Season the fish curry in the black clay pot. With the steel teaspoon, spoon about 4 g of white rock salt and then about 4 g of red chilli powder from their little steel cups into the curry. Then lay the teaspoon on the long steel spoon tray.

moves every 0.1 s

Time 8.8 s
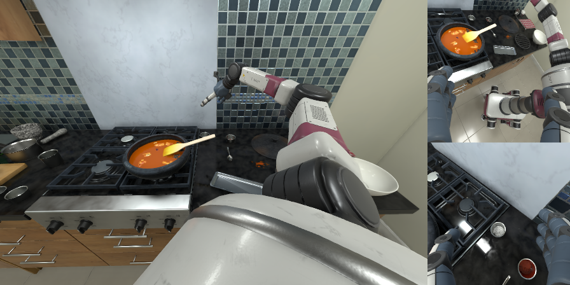C535 R497568452449572547568500573113t500433646i523564647m500564647r477564647e570538359 L403506284559565548579468447126t500576645i523426647m500426647r477426647e384515194

R495525502499499499500t500509499i500490499m500490499r500490499
R494531502499498499500t500507499i500489499m500489499r500489499
R493534503t500506500i500489500m500489500r500489500
R493535503499499499500t500506500i500495500m500495500r500495500
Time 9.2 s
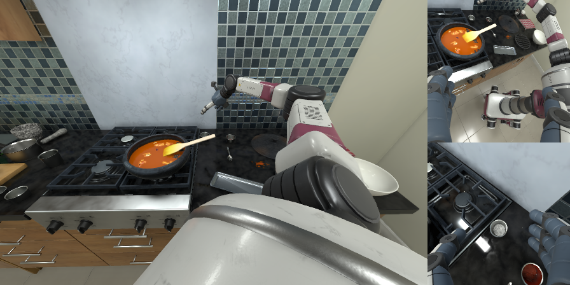C535 R494582453450573545567500574093t500441645i523552647m500552647r477552647e568539360 L403506284559565548579468447126t500576645i523426647m500426647r477426647e384515194

R493535503499499499500t500507500i500496500m500496500r500496500
R493535503499498499500t500502500i500498500m500498500r500498500
R493536503499498498500t500507501i500493500m500493500r500493500e488507505
R494536503t500504499i500499500m500499500r500499500
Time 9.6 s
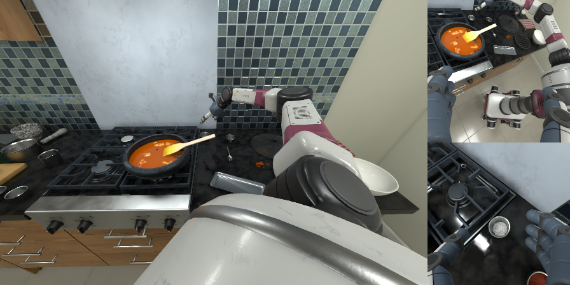C535 R491597455450575543565500576083t500446646i523547647m500547647r477547647e563541363 L403506284559565548579468447126t500576645i523426647m500426647r477426647e384515194

R493535503499499499500t500505500i500498500m500498500r500498500
R494532503500499499500t500502499i500502500m500502500r500502500
R494528503500499499500i500502500m500502500r500502500
R496520502
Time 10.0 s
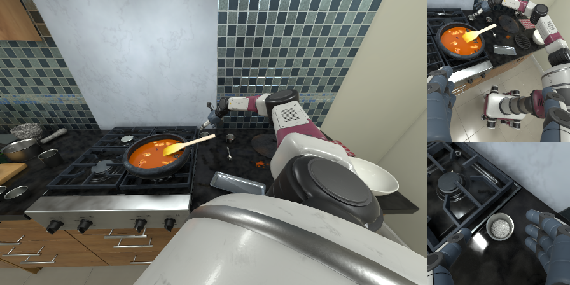C535 R489610456451576542564500577081t500449645i523548647m500548647r477548647e556544365 L403506284559565548579468447126t500576645i523426647m500426647r477426647e384515194

R498512501
R499505500500499500500
hold
R500500500
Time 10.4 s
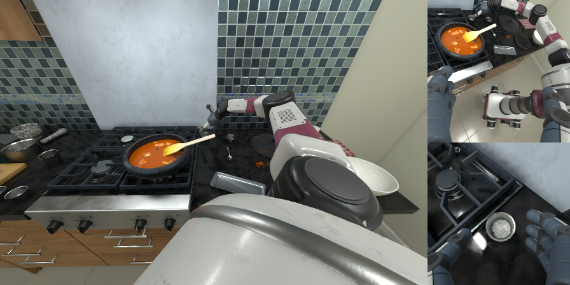C535 R488612456450576541563500577081t500450645i523549647m500549647r477549647e554545365 L403506284559565548579468447126t500576645i523426647m500426647r477426647e384515194

hold
R500501501
R499503501
R497507503
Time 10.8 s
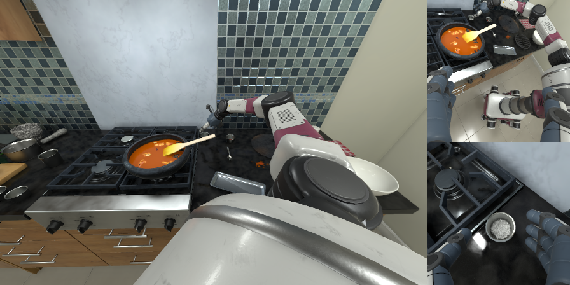C535 R488613456450576541563500577081t500450645i523549647m500549647r477549647e554545365 L403506284559565548579468447126t500576645i523426647m500426647r477426647e384515194

R494513505
R491518507
R492521507
R494520505
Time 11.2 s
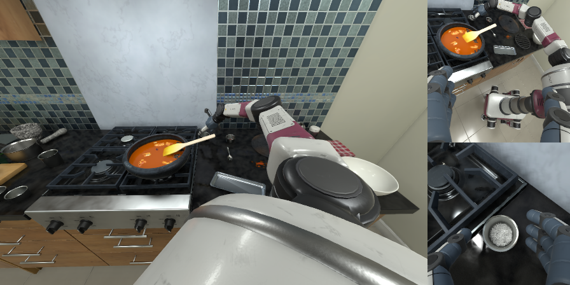C535 R485621459450577541563500578081t500450645i523549647m500549647r477549647e546550367 L403506284559565548579468447126t500576645i523426647m500426647r477426647e384515194

R497518503
R499516501
R500515501
R500513500
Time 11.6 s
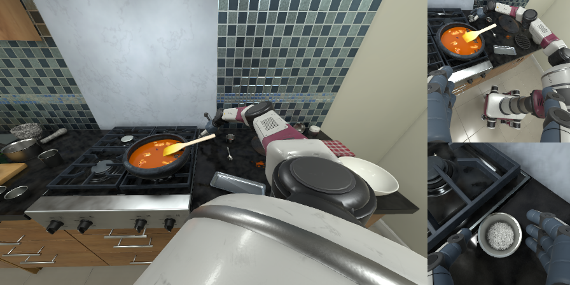C535 R484628459450576541563500577081t500450645i523549647m500549647r477549647e542555367 L403506284559565548579468447126t500576645i523426647m500426647r477426647e384515194

R500510500
R500505500
hold
hold
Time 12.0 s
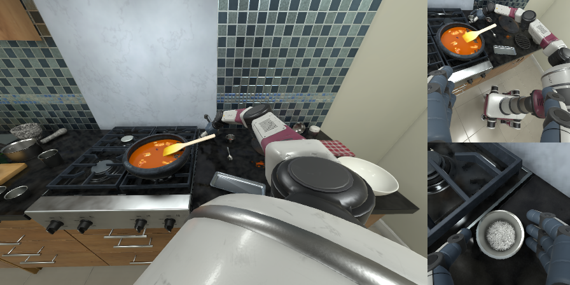C535 R484630459450576541563500577081t500450645i523549647m500549647r477549647e541557367 L403506284559565548579468447126t500576645i523426647m500426647r477426647e384515194

hold
Rt500509500i500491500m500491500r500491500
Rt500513500i500488500m500488500r500488500
Ri500488500m500488500r500488500
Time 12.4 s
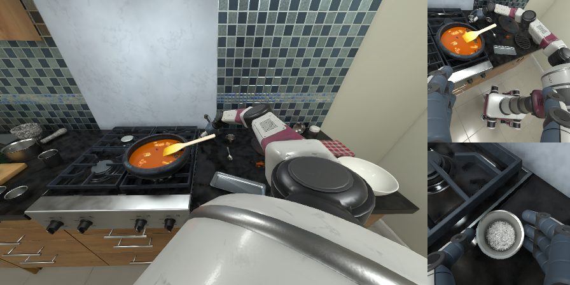C535 R484630459450576541563500577065t500458645i523540647m500540647r477540647e541556367 L403506284559565548579468447126t500576645i523426647m500426647r477426647e384515194

Ri500495500m500495500r500495500
Ri500495500m500495500r500495500
Rt500504500i500496500m500496500r500496500
Ri500498500m500498500r500498500
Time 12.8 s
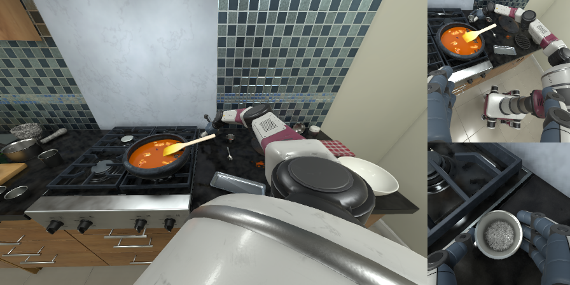C535 R484630459450576541563500577057t500462645i523534647m500537647r477534647e541556367 L403506284559565548579468447126t500576645i523426647m500426647r477426647e384515194

Rt500514498i500495499m500494499r500495499
Rt500522495i500491498m500489498r500491498
Rt500520495m500488498
Rt500517496i500489498m500484498r500492499
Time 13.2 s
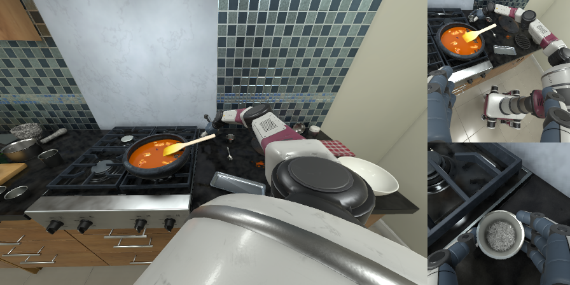C535 R484630459450576541563500577054t500466644i523534646m500538647r477531646e541556367 L403506284559565548579468447126t500576645i523426647m500426647r477426647e384515194

Rt500513498i500491499m500488499r500494500
Rt500511498i500492499m500490499r500496500
Rt500509499i500494500m500491499r500497500
Rt500508499i500495500r500498500
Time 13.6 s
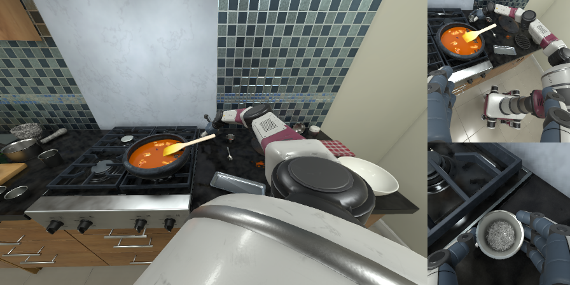C535 R484630459450576541563500577055t500465645i523534647m500537647r477531646e541556367 L403506284559565548579468447126t500576645i523426647m500426647r477426647e384515194

Rt500507499m500492499r500499500
R500501500i500495499
Rt500507499m500491499
Rt500506499i500496499
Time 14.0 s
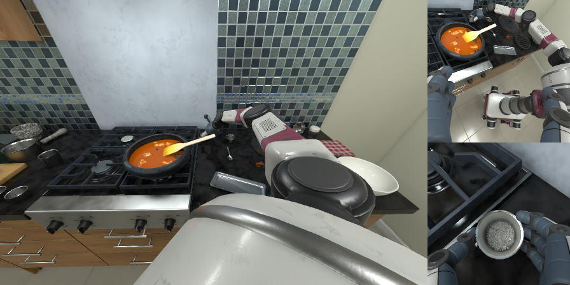C535 R484630460450576541563500577055t500464645i523533647m500537647r477531646e541557367 L403506284559565548579468447126t500576645i523426647m500426647r477426647e384515194

Rr500499500
Rm500492499
Rt500508499
R500499500
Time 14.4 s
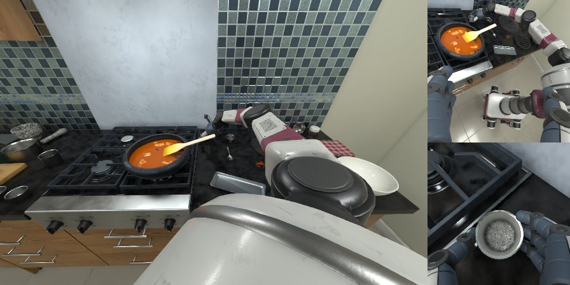C535 R484630459450576541563499577055t500464645i523533646m500537647r477531646e541557367 L403506284559565548579468447126t500576645i523426647m500426647r477426647e384515194

R500495500
R500489500
R500482500
R500476500
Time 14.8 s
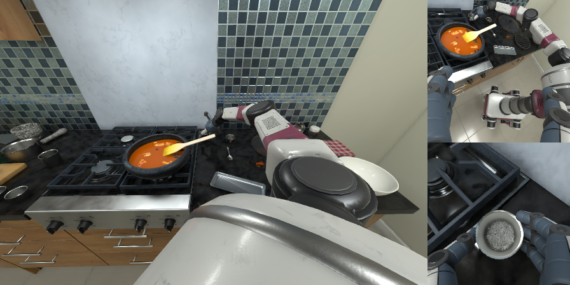C535 R484624459450576541563500577055t500464645i523533646m500537647r477531646e543554367 L403506284559565548579468447126t500576645i523426647m500426647r477426647e384515194

R500475500
R500479500
R500486500
R500492500
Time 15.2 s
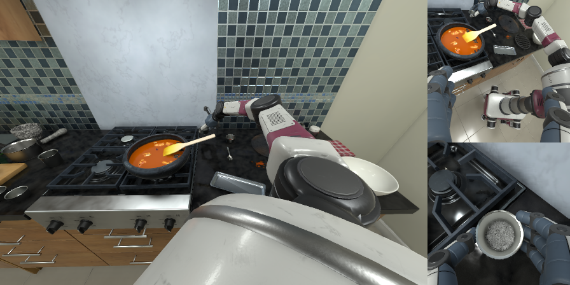C535 R484616459450576541563500577055t500464645i523533646m500537647r477531646e546549367 L403506284559565548579468447126t500576645i523426647m500426647r477426647e384515194

hold
hold
hold
R496495497500501500500 Lt500491500i500509500m500509500r500509500
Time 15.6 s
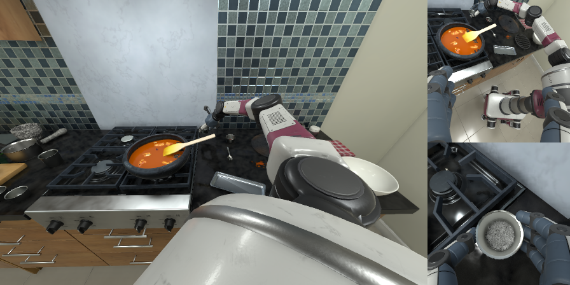C535 R484616459450576541564500577055t500464645i523533646m500537647r477531646e546548367 L403506284559565548579468447126t500575645i523426647m500426647r477426647e384515194

R491488493 Lt500488500i500512500m500512500r500512500
R483477485500503500500 Lt500489500i500511500m500511500r500511500
R477469479500504500500 L500501499t500491499i500511499m500511499r500511499
R478470480500503500500 L499505498501499500500t500493500i500511500m500511500r500511500
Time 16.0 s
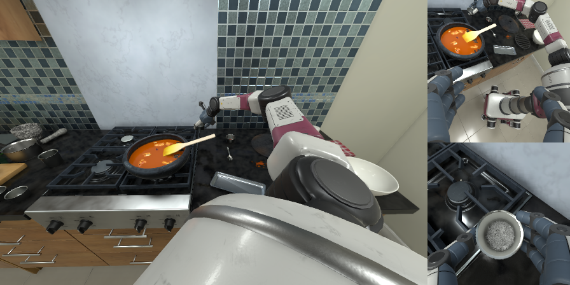C535 R477606453452576544567499574055t500464645i523533646m500537647r477531646e550542366 L403506284559565548579468447102t500562645i523442647m500442647r477442647e384515194

R481475484499503500500 L498511497501497500500t500494500i500504500m500504500r500504500
R483478485499503500500 L496521496502496501500t500494500i500505500m500505500r500505500
R483479485500502500500 L494531494503494502500t500496500i500501500m500501500r500501500
R484480484500502500500 L493537491504492503500i500505500m500505500r500505500
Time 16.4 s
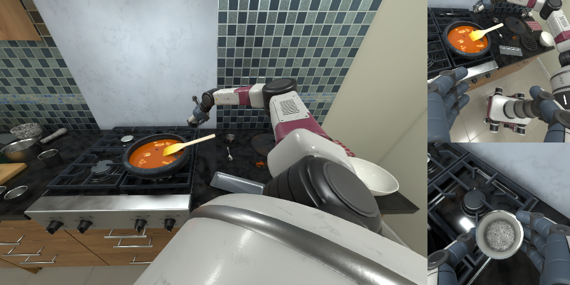C535 R470596446454576545570499572055t500464645i523533646m500537647r477531646e552536365 L401517282554565554583471452091t500556646i523447647m500447647r477447647e381521186

R483481483500502500500 L493541490505492503500t500500499i500502500m500502500r500502500
R483483482500502500500 L493543491505492503500t500498500i500501500m500501500r500501500
R482483481499502500500 L492543491505492503500t500490500i500505500m500505500r500505500
R477481473499503500500 L492543491505492503500t500497500i500499500m500499500r500499500
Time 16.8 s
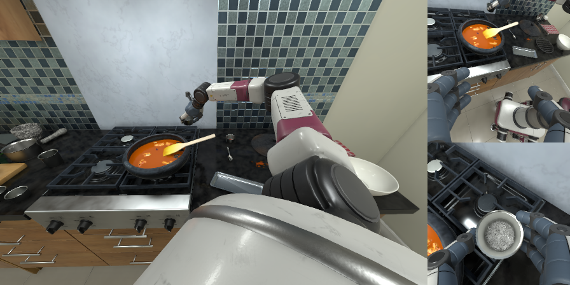C535 R462589438456577546572500569055t500464645i523533646m500537647r477531646e552532365 L397535279543562565590479461083t500552645i523451647m500451647r477451647e380531171

R473479464500504500500 L493543490504491503500t500495500i500502500m500502500r500502500
R475484465500504500500e493483498 L493543490504491503500t500502500i500498500m500498500r500498500
R481490472500503500500e492487499 L493543491505492503500
R484494476500502500500 L492543492505492504500
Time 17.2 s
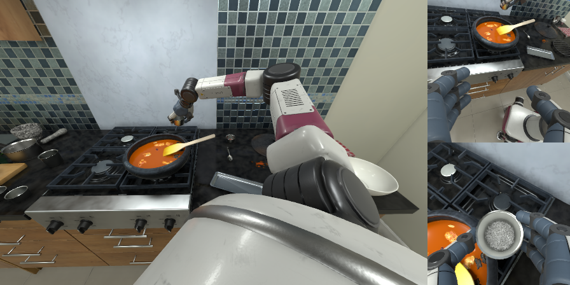C535 R453583425458576549576499565055t500464645i523533646m500537647r477531646e549526364 L394553275532559574595485471085t500552645i523450647m500450647r477450647e382540157

R484495476499502500500 L493543491504491504500
R484496475499502500500 L493543491504491503500
R485497473500502500500 L493543491505492503500
R485498474500502500500 L492543491505492503500
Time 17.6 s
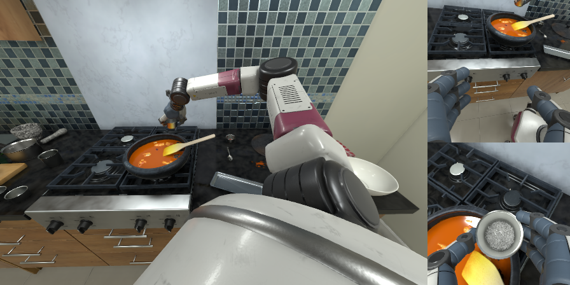C535 R446581414460577550578500563055t500464645i523533646m500537647r477531646e546522364 L391572272519555582598492483085t500552645i523449647m500449647r477449647e386547146

R485498474500502500500 L493543491505491503500
R484498473500502500500 L493543491504491503500
R484497473500502500500 L493543491504492503500
R484497474499502500500 L493540492504492503500e508515488
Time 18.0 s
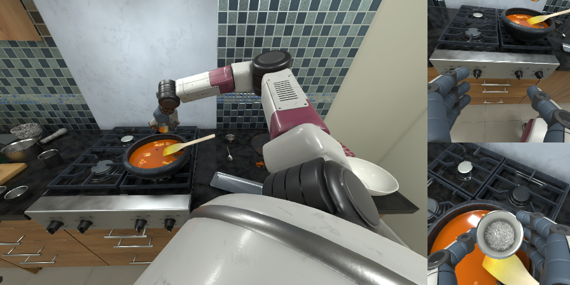C535 R439580402461576552580500560055t500464645i523533646m500537647r477531646e540519363 L387590268506550587600497495085t500552645i523449647m500449647r477449647e390552139

R484498474499502500500 L494535493504493503500
R485498473500502500500 L495525495503495502500
R485498473500502500500 L497516496501497501500
R485498474500503500500 L499507498
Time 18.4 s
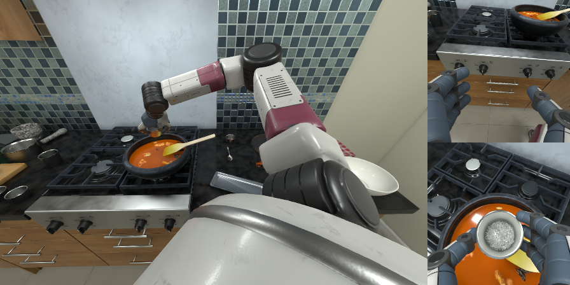C535 R433579391463577553582500558055t500464645i523533646m500537647r477531646e532515362 L386599266499547588600499501085t500552645i523449647m500449647r477449647e392556137

R484498474
R484498473500502500500
R484498473500502500500e478494495
R484497473500502500500e477495495
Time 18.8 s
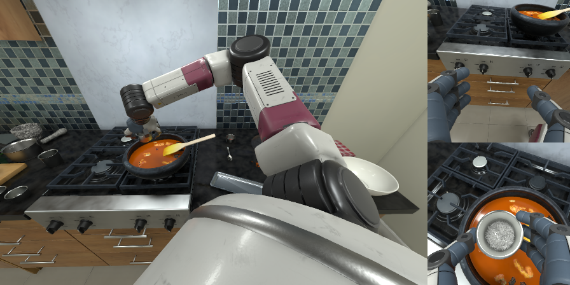C535 R426578379465576554584500555055t500464645i523533646m500537647r477531646e523511360 L386599266499547588600499501085t500552645i523449647m500449647r477449647e392556137

R484498472500502500500
R479499464500503500500
R475501455499504500500
R474506452499504500500
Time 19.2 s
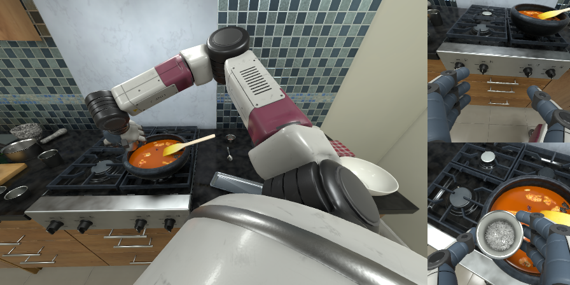C535 R417578363468577556586500550055t500464645i523533646m500537647r477531646e509508355 L386600266499547588600499501085t500552645i523449647m500449647r477449647e392556137

R478513455500504500500
R483521459500505500500
R486527463500504500500
R489533466500504500500
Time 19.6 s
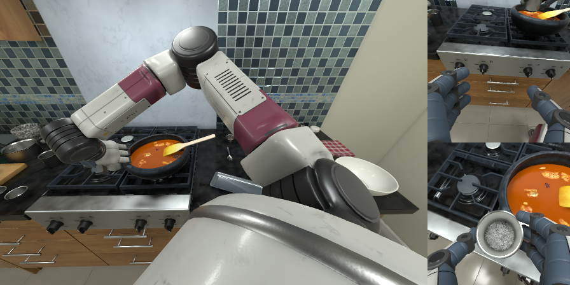C535 R410588346471576558589500545055t500464645i523533646m500537647r477531646e492508347 L386600266499547588600499501085t500552645i523449647m500449647r477449647e392556137

R493539469500504500500
R495542472499504500500e468525487
R496542476499503500500e472526488
R497538486500502500500e478526491
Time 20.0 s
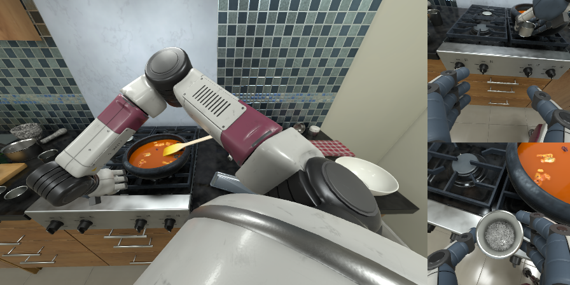C535 R408606334475577559592500540055t500464645i523533646m500537647r477531646e478517341 L386600266499547588600499501085t500552645i523449647m500449647r477449647e392556137

R498533497500501500500 L500500500
R499528506
R500524510
R500520508
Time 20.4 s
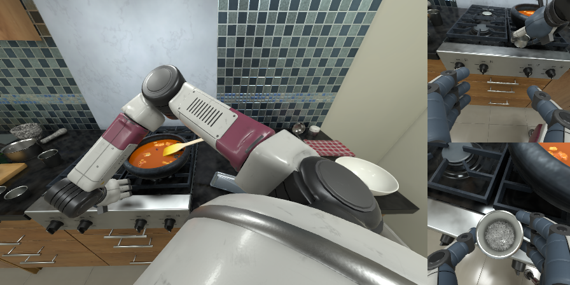C535 R407617337476577559592500539055t500464645i523533646m500537647r477531646e474526341 L386599266499547588600499501085t500552645i523449647m500449647r477449647e392556137

R500516504500500500500
R500511502
R500507501
hold
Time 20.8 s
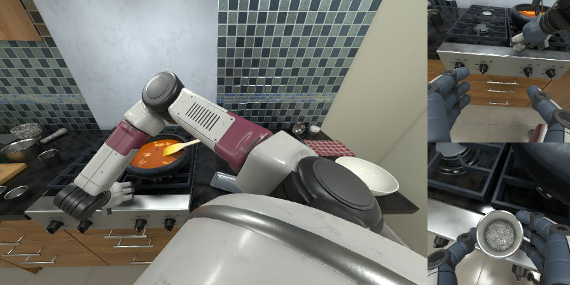C535 R407622338476577559592500539055t500464645i523533646m500537647r477531646e473529341 L386600266499547588600499501085t500552645i523449647m500449647r477449647e392556137

R500501500
hold
hold
R500501500
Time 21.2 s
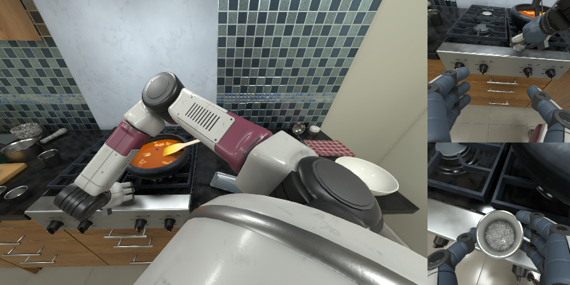C535 R407622338476577559592500539055t500464645i523533646m500537647r477531646e473529341 L386600266499547588600499501085t500552645i523449647m500449647r477449647e392556137

R500502500
R500505500
R500507500
R500508500
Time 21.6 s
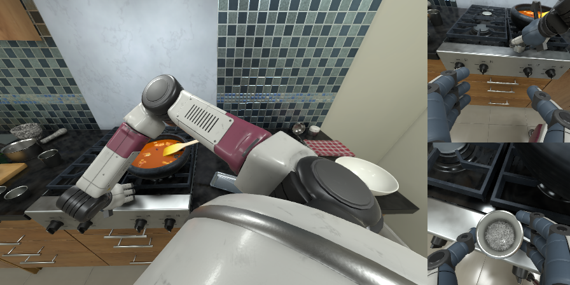C535 R407624338476577559592500539055t500464645i523533646m500537647r477531646e473531341 L386600266499547588600499501085t500552645i523449647m500449647r477449647e392556137

R500508500
R500506500
R500503500
R500501500
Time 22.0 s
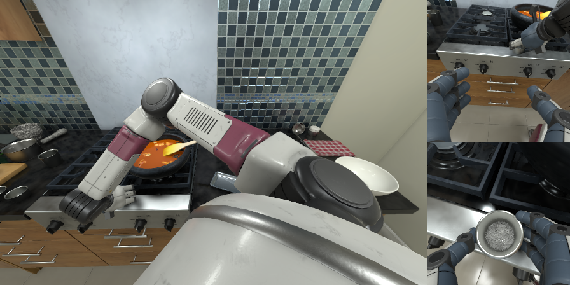C535 R407626338475577559592500539055t500464645i523533646m500537647r477531646e472532340 L386600266499547588600499501085t500552645i523449647m500449647r477449647e392556137

hold
hold
R500502500
R500503500
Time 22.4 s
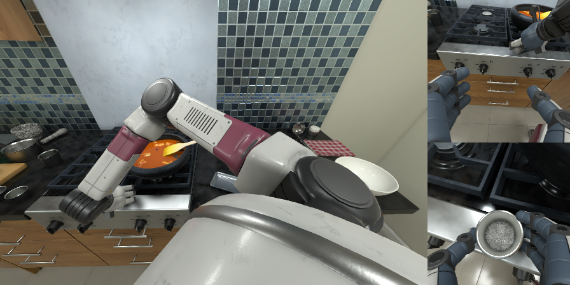C535 R407626338476577559592499539055t500464645i523533646m500537647r477531646e472532340 L386600266499547588600499501085t500552645i523449647m500449647r477449647e392556137

hold
R500503500
hold
hold
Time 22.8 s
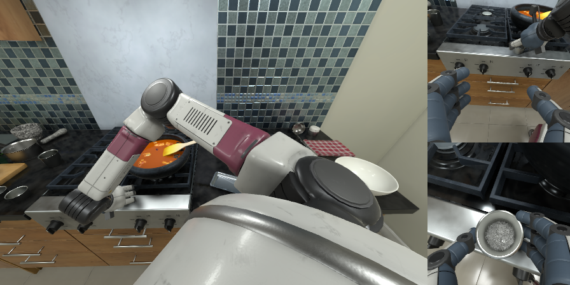C535 R407626338476577560592499539055t500464645i523533646m500537647r477531646e472533340 L386600266499547588600499501085t500552645i523449647m500449647r477449647e392556137

Rt500504499i500498500m500496499
Rt500499500i500499500m500499500r500500501
Rt500498500i500502500m500502500r500502500
Rt500497500i500503500m500503500r500503500
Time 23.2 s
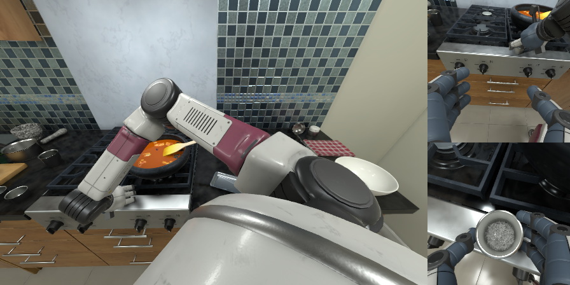C535 R407626338476577560592499539059t500462645i523534646m500538647r477531646e472533340 L386600266499547588600499501085t500552645i523449647m500449647r477449647e392556137

Rt500497500i500504500m500504500r500505500
Rt500493500i500509500m500507500r500513500
Rt500488500i500513500m500511500r500521500
R501502500t500490500m500508500r500523500
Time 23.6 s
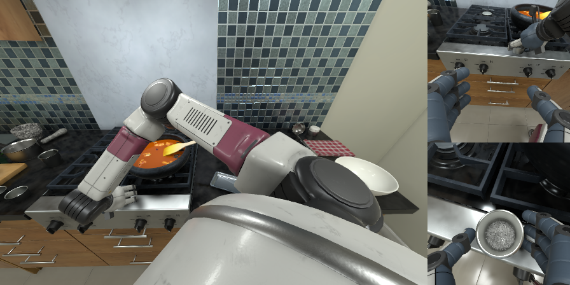C535 R407627338476577559592499539075t500454645i523545647m500547647r477542646e472533340 L386600266499547588600499501085t500552645i523449647m500449647r477449647e392556137

Rr500521500
Rr500515499
hold
Rr500504500
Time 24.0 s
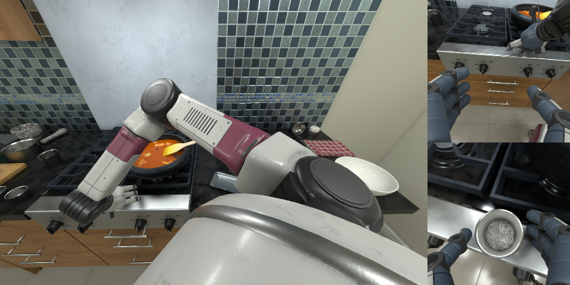C535 R407627338476577559592499539081t500450645i523549646m500549647r477558645e472533340 L386600266499547588600499501085t500552645i523449647m500449647r477449647e392556137

Rr500501501
R500499500r500498501
Rr500496501
R500499501r500494501
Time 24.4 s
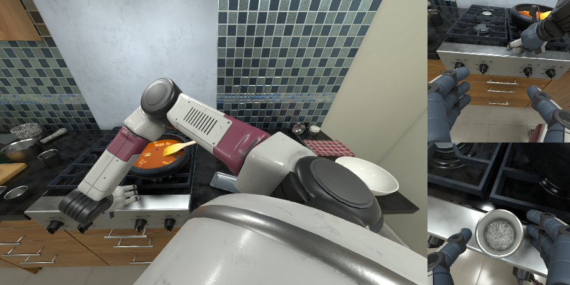C535 R407627337476577559592499539082t500450645i523549646m500549647r477556646e472533340 L386600266499547588600499501085t500552645i523449647m500449647r477449647e392556137

Rr500493500
R500499500r500494500
R500497499r500496500
R500492499
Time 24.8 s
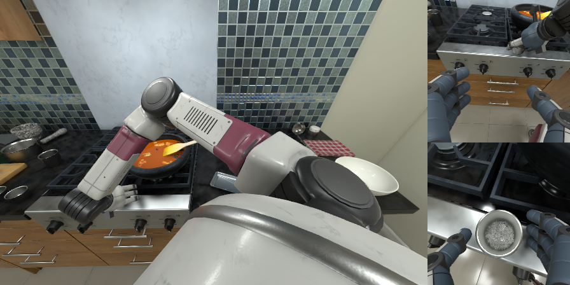C535 R408625337475577559592500539082t500449645i523549646m500549647r477550647e472532340 L386600266499547588600499501085t500552645i523449647m500449647r477449647e392556137

R500483498
R500473495
R504465492
R511461488500501500500
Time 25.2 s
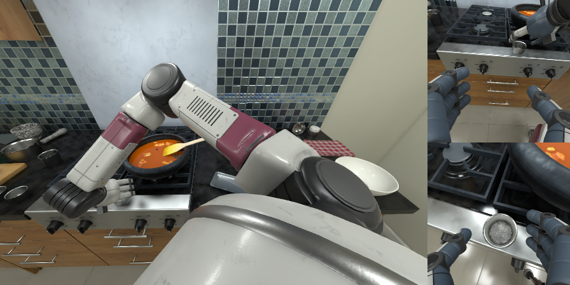C535 R409613335475577559592500539082t500449645i523549646m500549647r477549647e474525341 L386600266499547588600499501085t500552645i523449647m500449647r477449647e392556137

R516464486
R519472487
R520478489500501499500
R520480490500502499500
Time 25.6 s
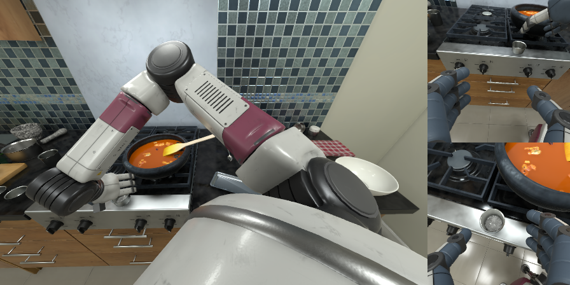C535 R417601330476577559593500538082t500449645i523549646m500549647r477549647e479515341 L386600266499547588600499501085t500552645i523449647m500449647r477449647e392556137

R522478498
R528475512500502500500
R529477523e536487519
R523485528e534494519
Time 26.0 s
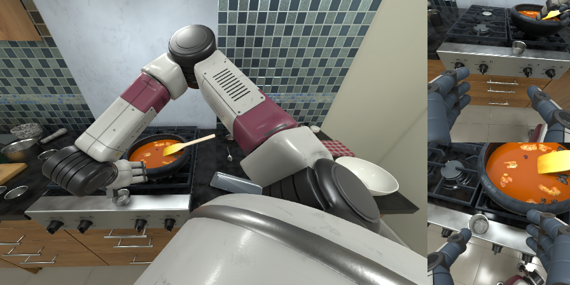C535 R428592335477577560593500536082t500449645i523549646m500549647r477549647e490508346 L386599266499547588600499501085t500552645i523449647m500449647r477449647e392556137

R516490529e530498516
R514492529500501499500
R515491529
R516491529501501500500
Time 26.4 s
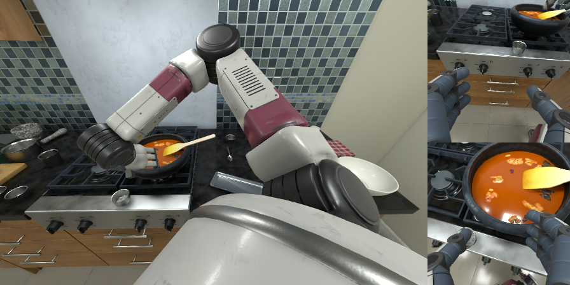C535 R434588348478577560594500535082t500449645i523549646m500549647r477549647e504507353 L386600266499547588600499501085t500552645i523449647m500449647r477449647e392556137

R515491529
R514492529500501500500
R514491529500502500500
R515491529
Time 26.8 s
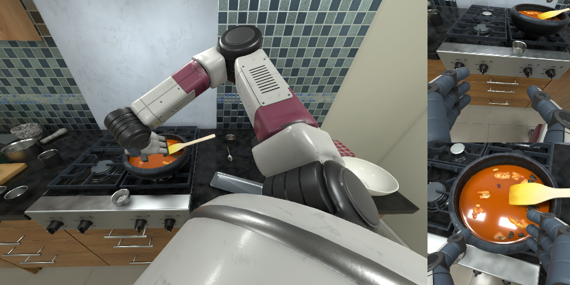C535 R441584360479577560594500533082t500449645i523549646m500549647r477549647e517507357 L386600266499547588600499501085t500552645i523449647m500449647r477449647e392556137

R515491529 L501500502
R515491529 L502501506501500500500
R515491529500501500500 L504503513
R515492529 L507505520
